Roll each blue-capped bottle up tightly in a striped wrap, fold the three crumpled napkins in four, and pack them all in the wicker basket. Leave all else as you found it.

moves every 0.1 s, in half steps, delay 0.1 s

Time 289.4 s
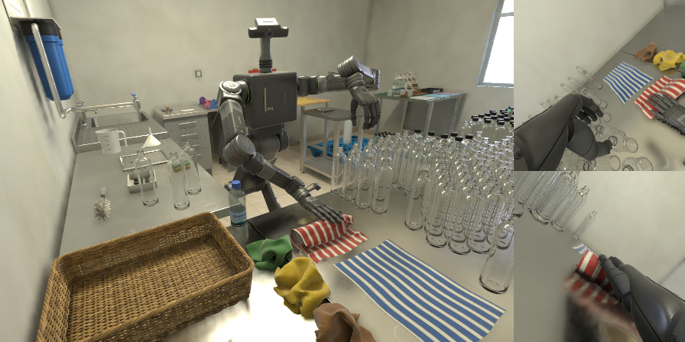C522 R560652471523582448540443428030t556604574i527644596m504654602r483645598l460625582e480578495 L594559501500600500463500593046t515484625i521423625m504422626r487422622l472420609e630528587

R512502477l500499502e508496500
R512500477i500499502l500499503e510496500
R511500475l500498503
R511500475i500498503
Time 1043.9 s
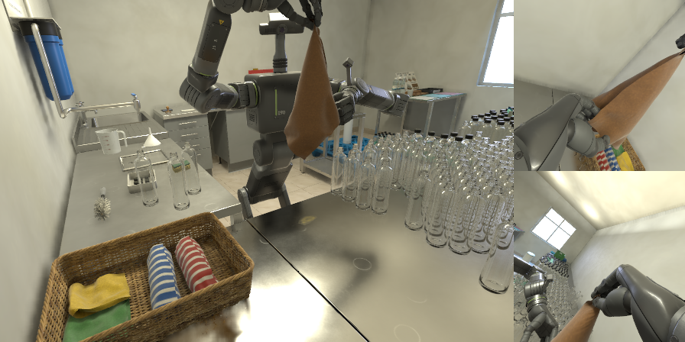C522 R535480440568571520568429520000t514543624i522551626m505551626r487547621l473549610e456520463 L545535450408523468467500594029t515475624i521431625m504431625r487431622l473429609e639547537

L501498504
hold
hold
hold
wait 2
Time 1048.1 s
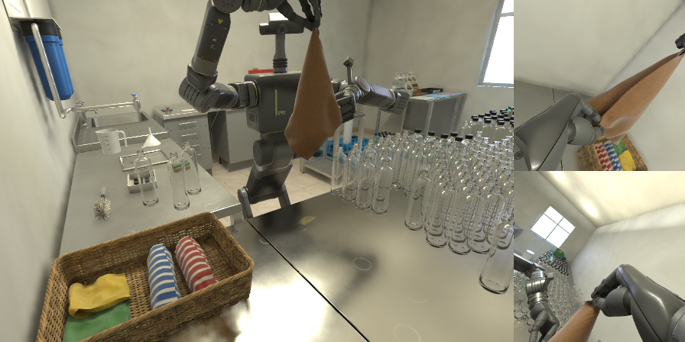C522 R534480440567572518570431518000t514543624i522552626m505551626r487547621l473549610e456520463 L546535450409526469468500595000t514456624i521448626m503453625r487453621l472451610e640546537

R489512494504518511500 L521494502505502483500
R488514492505520513500 L525494501506504480500
R490514492505520513500 L525494501506504478500
R491516494505520513500 L525492501506504478500
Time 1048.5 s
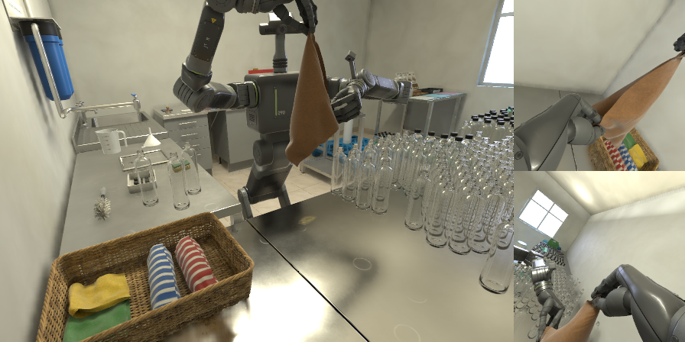C522 R532483437563577513577436506000t514543624i522552626m505551626r487547621l473549610e451520465 L550535449412538472470500595000t513456624i521448626m503453625r487453621l472451610e642536538

R493518493505520513500 L525496501508502478500
R494520493505520513500 L525494501508504478500
R494522493507520513500 L525494501508504478500e499458504
R497522495507518513500 L525494501506504478500e496460503
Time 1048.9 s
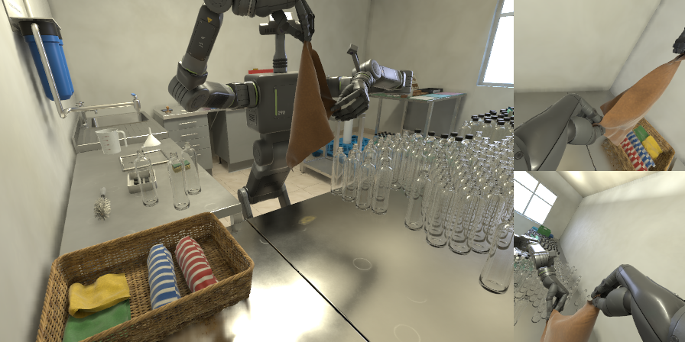C522 R530488435557582508582444493000t514543624i522552626m505551626r487547621l473549610e447520466 L555535449418552476472500596000t513455624i521448626m503453625r487453621l472451610e643527539

R497526495509518514500 L524496499505504476500
R499526494509520514500 L523494502505504476500
R499528494509520513500e480496510 L523494502505504476500
R499528494508520511500 L523494502506502478500
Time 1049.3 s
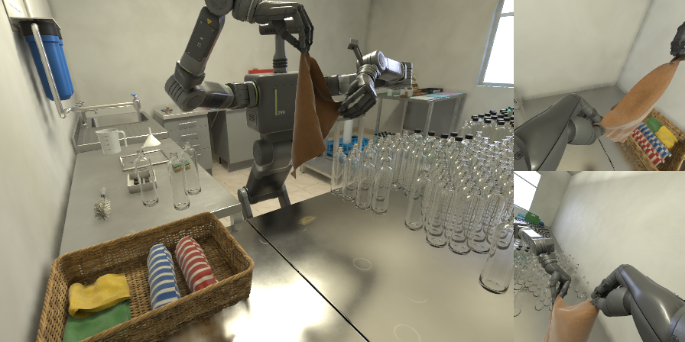C522 R529494433550587506585452478000t514543624i522552626m505551626r487547621l473549610e444519468 L560535449427565481474500597000t513455624i521448626m503453625r487453621l472451610e642520540

R499530496510518510500 L524494499505502476500
R501532496511518512500 L525496501505504476500
R503534495511518512500 L525494501505504476500
R505534495511520512500 L525496501505504476500
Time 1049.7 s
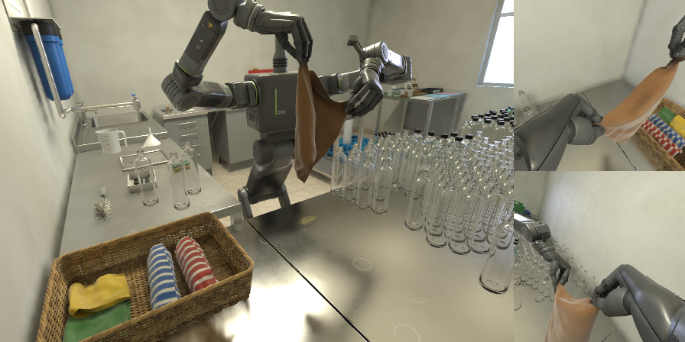C522 R528501431544590506585461464000t515543624i522552626m505551626r487547621l473549610e441519469 L565535449437577485477500597000t513455624i521448626m503453625r487453621l472451610e641516539

R507534494512520510500 L525494501505504476500
R505532497512520510500 L524496499505504476500
R505536497514518509500 L524494499505504474500
R507536496514518507500 L525496501505504474500
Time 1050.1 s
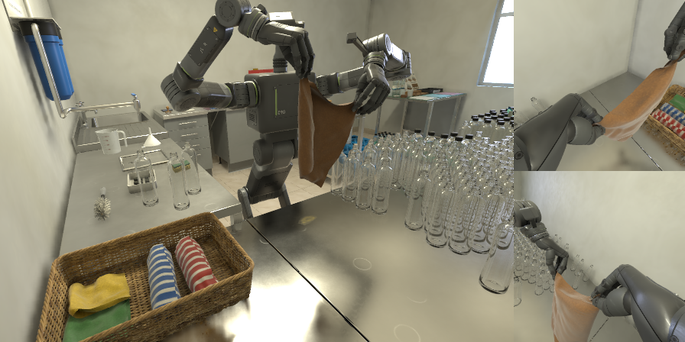C522 R529508430538592508581471450000t515543624i522552626m505551626r487547621l473549610e440520469 L571534448450586490479500598000t513455624i521448626m503453625r487453621l472451610e639512538

R507536496514518507500 L523496502505504476500
R507536496514518507500 L525496501503504477500
R509536496514518507500 L525496501503502477500
R512538498513518505500 L525496501503502475500
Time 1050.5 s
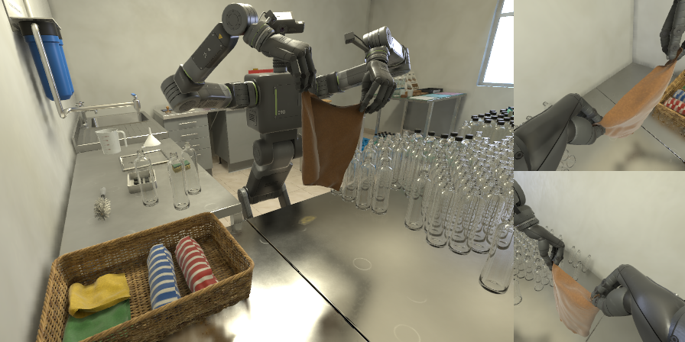C522 R530516428535593513576480438000t515543624i522553626m505551626r487547621l473549610e440521469 L576534448465593493482500598000t513455624i521448626m503453625r487453621l472451610e636508537

R514538499513518505500 L523496502505504474500
R514542499513518505500e502502500 L523496502505504474500e483476495
R518542500513518504500 L523496502503504477500e483474497
R521540502513516504500 L525498501503504477500e485480497
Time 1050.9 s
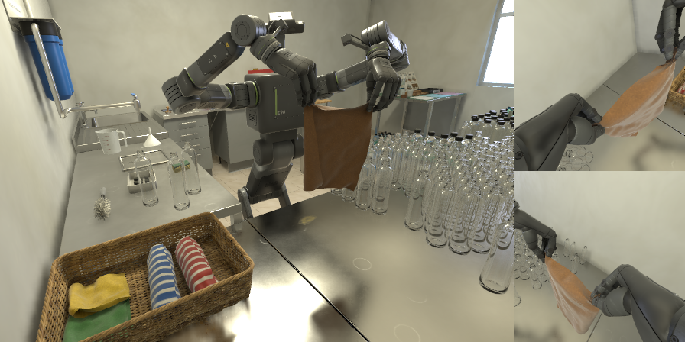C522 R533525428533593518568490427000t515543624i522553626m505551626r487547621l473549610e440522469 L581534447482598497484500599000t513455624i521448626m503453625r487453621l472451610e633504536

R521538504515514503500 L523496502503504477500
R521534502513514502500 L520496500502502479500
R517526503511512502500 L515496501501502484500
R511518504506508501500 L511498502502502487500
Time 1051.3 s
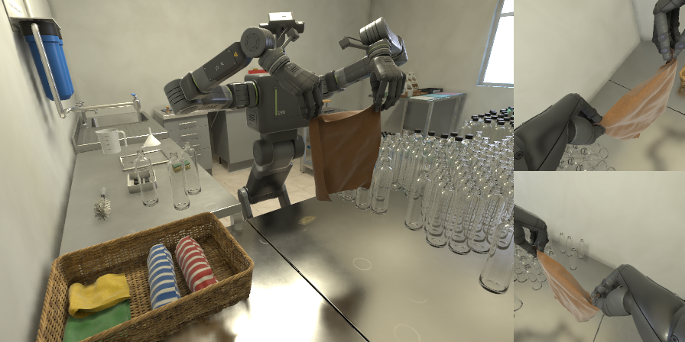C522 R537533428534591523560498420000t515544624i522553626m505551626r487547621l473549610e442523468 L586534447496600499486500599000t513455624i521448626m503453625r487453621l472451610e630500536

R507508505
R503502504
L501498504
hold
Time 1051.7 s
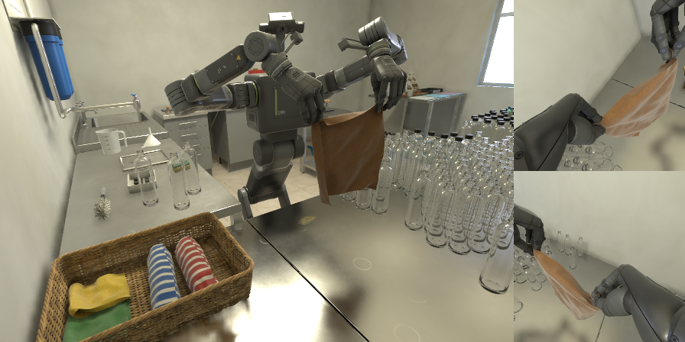C522 R538535428535591524558500419000t515544624i522553626m505551626r487547621l473549610e442524468 L587534447500600500487500599000t513455624i521448626m503453625r487453621l472451610e630499535

hold
hold
hold
hold
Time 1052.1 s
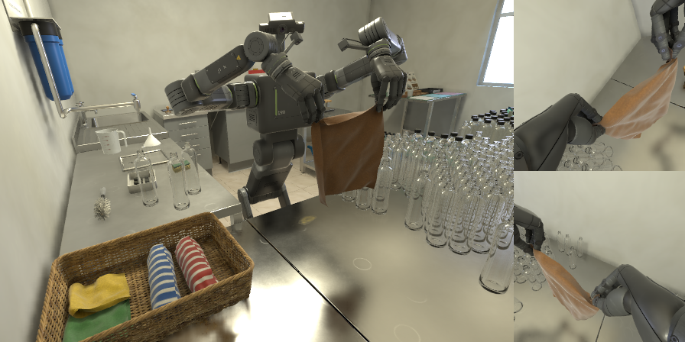C522 R538535428535591524558500419000t515544624i522553626m505551626r487547621l473549610e442524468 L587534447500600500487500599000t513455624i521448626m503453625r487453621l472451610e630499535

hold
hold
hold
R501500504502502500500 L501496504500496502500
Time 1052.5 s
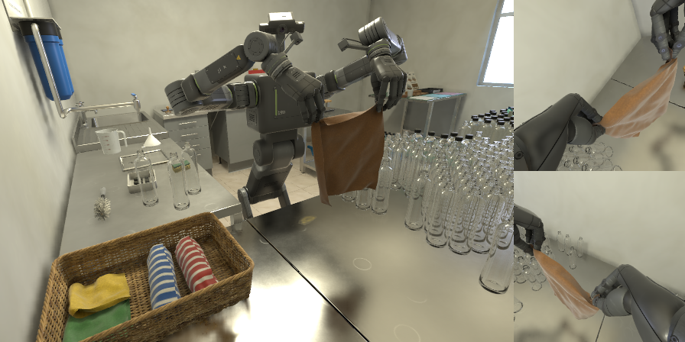C522 R538534428535591524558500419000t515544624i522553626m505551626r487547621l473549610e442524468 L587534447500600500487500599000t513455624i521448626m503453625r487453621l472451610e630499535

R501502504504502497500 L501492504502492502500
R500506502505502493500 L499488504503486504500
R500508502504502491500 L499486504505480503500
R500510502506504491500 L499484504505476505500
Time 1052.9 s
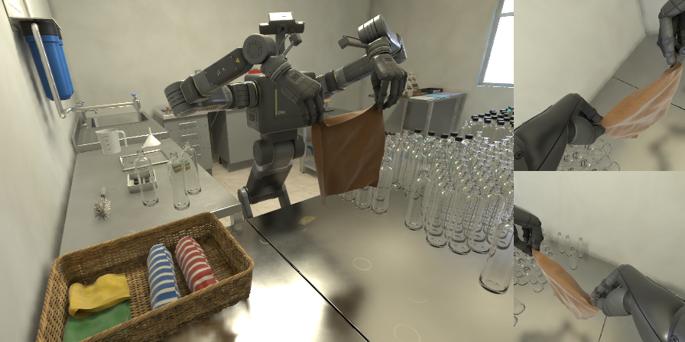C522 R538536428538589526557500418000t515543624i522553626m505551626r487547621l473549610e441525468 L587533447498600502480498598000t513455624i521448626m503453625r487453621l472451610e629499535

R501512504508504490500 L499482504505474505500
R501514504508504488500 L499480504506472507500
R503516504508504488500 L499480506506472507500
R503514504508504488500 L499480506504472507500
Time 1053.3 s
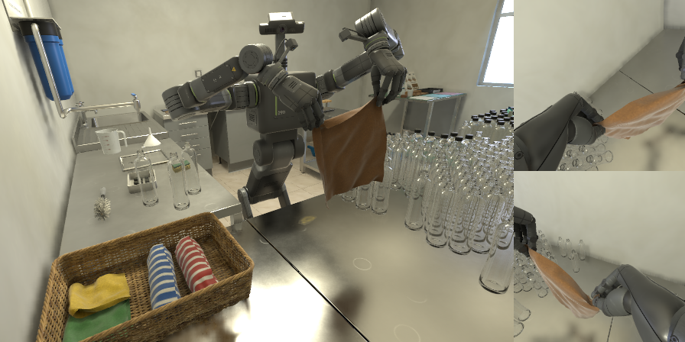C522 R538539428545584529555500416000t515543624i522553626m505551626r487547621l473549610e439528469 L586530447493600505463493592000t514455624i521448626m503453625r487453621l472451610e625496533

R503514504508504488500 L497482507503472505500
R503516504508504488500 L499482506504472507500
R505518503508504488500 L499480504504474507500
R509518504507504486500 L499480504504474507500e476484495
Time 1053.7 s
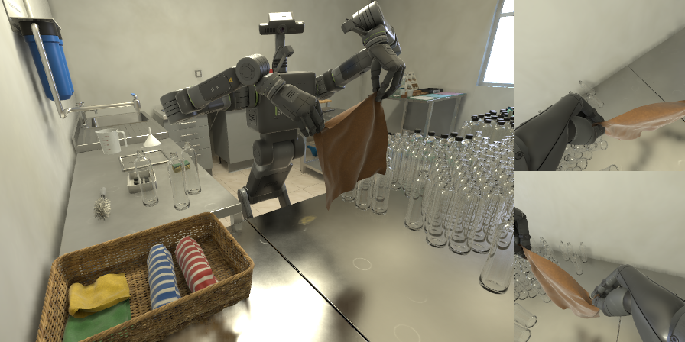C522 R539542428552579533553500415000t515543624i522553626m505551626r487547621l473549610e437531470 L585526448487599506446488583000t514455624i521448626m503453625r487453621l472451610e621494532

R511520506505504487500 L499482506504472507500e477482497
R514520507506504489500 L499482506504472507500
R516520507506504489500 L499480506502472508500
R518520509508504488500 L499480506502474508500
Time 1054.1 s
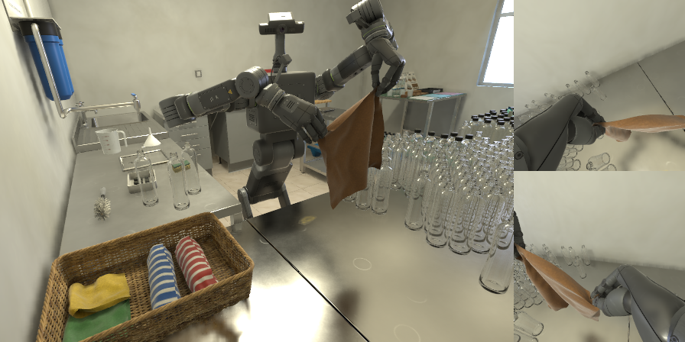C522 R541546429560572535550500414000t515544624i522553626m505551626r487547621l473549610e435535471 L584523448481598505432483572000t514455624i521448626m503453625r487453621l472451610e617491531

R518520509508504488500 L499482506502472510500
R518518511507504486500 L499482506502472510500
R520516510505504487500 L497482507500472508500
R521516512505504487500 L498480509500472508500
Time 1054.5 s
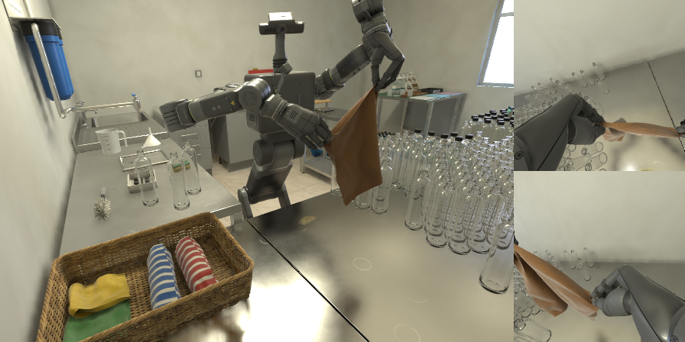C522 R545550430567565537548500412000t515544624i522553626m505551626r487547621l473549610e434538471 L584520449474597502421478557000t514455624i521448626m503453625r487453621l472451610e614489530

R523516512506504489500 L498480509500474508500
R525516511508506488500e502508500 L500480508500474508500
R527514513507504486500 L499482506498472509500
R527510515505504487500 L499482506498472509500
